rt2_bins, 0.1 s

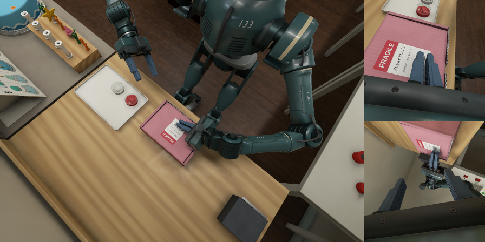R 422 -125 200, 40 81 -44, -82 11 -56, 70. L 469 62 100, 1 -85 -53, -100 1 -4, 6. Base. Camera 626 155 698, -27 -16 -95, -59 81 3

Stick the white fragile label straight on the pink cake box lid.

0 128 128 128 128 128 128 92 128 129 133 128 128 128 237 128 128 128
